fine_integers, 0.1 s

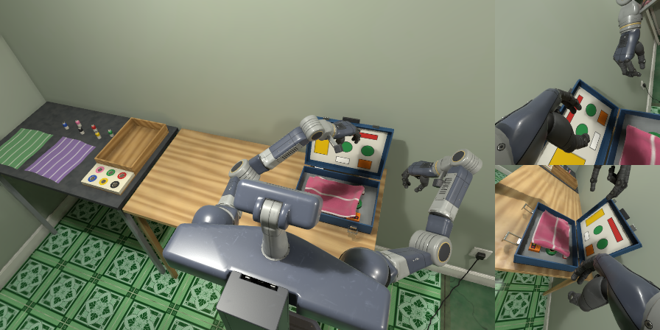R 603 -344 188, 0 0 -100, 41 91 0, 20, tips 15 29 125, 24 64 126, 6 64 125, -10 40 66, -21 39 60. L 635 -82 310, 27 -14 -95, -71 64 -29, 48, tips 15 -15 124, 24 -78 125, 7 -78 125, -10 -40 66, -21 -39 59. Base. Camera -332 -156 1250, 59 32 -74, 37 -92 -10
60266,-34356,18780,-6619,-30657,-50,2048,1505,2883,12472,2392,6417,12557,625,6444,12536,-981,4013,6602,-2124,3926,5978,63529,-8206,31017,-12027,26735,-3589,4826,1496,-1508,12448,2361,-7826,12536,657,-7841,12540,-960,-4050,6633,-2138,-3893,5924,0,0,0

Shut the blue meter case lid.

60277,-34328,18766,-6602,-30677,-7,2044,1525,2836,12408,2393,6386,12557,625,6465,12568,-988,4059,6525,-2104,3928,5989,68933,-7211,32842,-14311,25417,-3934,4817,1503,-1521,12487,2359,-7838,12536,653,-7767,12540,-962,-4053,6649,-2098,-3924,5903,-2,-8,-2
